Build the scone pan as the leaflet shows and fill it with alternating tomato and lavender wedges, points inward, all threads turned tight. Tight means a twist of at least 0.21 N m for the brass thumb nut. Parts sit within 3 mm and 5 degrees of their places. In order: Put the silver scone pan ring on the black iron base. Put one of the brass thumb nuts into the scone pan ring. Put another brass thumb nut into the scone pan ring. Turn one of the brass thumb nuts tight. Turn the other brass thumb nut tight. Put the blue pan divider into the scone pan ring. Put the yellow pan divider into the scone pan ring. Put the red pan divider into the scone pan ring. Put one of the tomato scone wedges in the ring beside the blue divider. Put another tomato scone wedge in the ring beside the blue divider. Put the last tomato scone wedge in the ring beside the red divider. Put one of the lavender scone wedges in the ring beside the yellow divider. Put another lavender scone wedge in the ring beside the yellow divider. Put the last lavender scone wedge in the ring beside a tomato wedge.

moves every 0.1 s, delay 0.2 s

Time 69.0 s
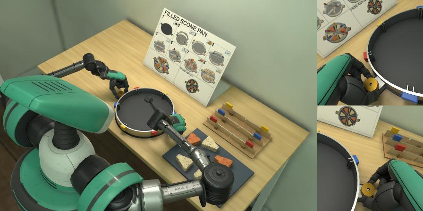C548 R517777467490597523592500539011t515528624i515566625m507543569r490540561l479540555e545721371 L460778518508597478409499459012t516472624i515434625m506457568r490460560l479460555e357747485

Rt502508498i501491498m500500497r500501497l500500498 L500499499500504499500t498493498i500506498m500500497l500499498
Rt502505499i501493499m500500497l500501498 Lm500499498
Rt502504499i501495499m500501499l500501499 Lt499494499i501506499r500499500
R500499500500499500500t500502500i500498500r500500501 L500499500500499500500t500497500i501503500
R500499500500496500500t500501500i500500499m500500502r500499501l500499501 L500499500500496500500t501500500i501500500m500501501r500500501l500500501
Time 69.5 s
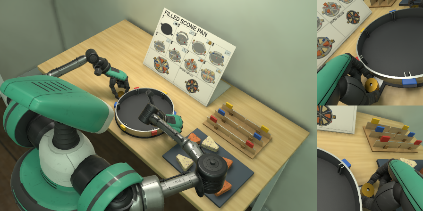C548 R517777467496597524599500517013t515527624i515567626m507544564r490541557l478541552e542723381 L461778518505597476402500482014t515473624i515433625m506456563r490459557l478459552e362749488

R501500500500481500500t500499500i500501500 L499500500500480501500t500501500i500499500r500501500
R501500500500461501500i500501500e513492462 L499500498500461501500t500501500i500498500e483507485
R502500499500449501500t500498500i500502500 L498500497500450500500t500502500i500498500e491523479
R502499499500446501500i500502500 L498499498501447500500e500525483
R501499501501449501500e504490471 L499499499501450501500i500499500
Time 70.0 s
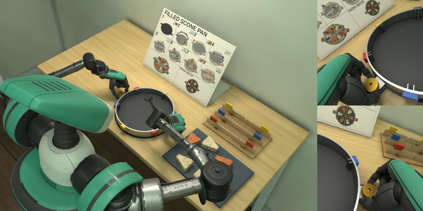C548 R517777467485597518579501561016t515525624i515569626m507544566r491540558l478540553e546720368 L460778517515597480422499437017t516475625i515431626m506457564r491459557l478459552e357752483

R501499502501456501500 L499500499500456500500
R501500502501461501500 L499500499500460500500
R501499502501468501500m500500503r500500503l500500502 L500500499501468501500m500500503r500500502l500500502e524511507
R501498501502483501500m500500505r500500504l500500503 L501499499501483501500m500500506r500501504l500500503
R500499500501495501500m500500506r500499503 L500499499500495501500m500500506l500501503
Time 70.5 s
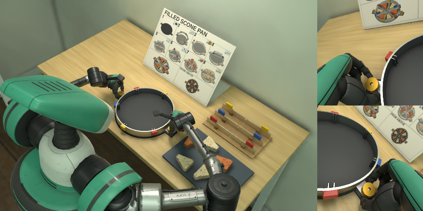C548 R517777467477597503517501599018t515524624i515571626m507544566r491540558l478540553e547717360 L460777518525597496485500401018t516477624i515430626m506457564r491459557l478459552e363760480

Rm500500505r500500502 Lt499500500m500499506r500500505l500500503
Rm500500502r500500502l500500502 Lm500500502
R500500500500501500500t500504500i500495500m499500502r499501504l501499504 Lt499496500i499504500m500499503r499500504l501501504
R501500500500503500500t501508498i501491498l501499503 L500501500500502501500t500491498i500509498l501501502
R500500499500509500500t500501500i500498500l501499502 L500501500500509500500t502478494i503522494m500500499r500499499l501501500
